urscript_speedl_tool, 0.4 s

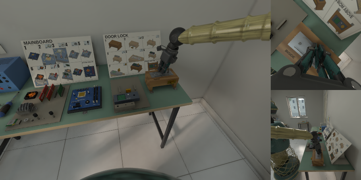R 174 433 669, -18 96 20, 77 1 64, 7. Camera 1343, 0 68 74, 100 0 0

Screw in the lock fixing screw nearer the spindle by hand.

speedl(in_tool([-0.010, 0.024, 0.000, -0.47, -0.01, 1.70]), a=5)
rq_move(255)
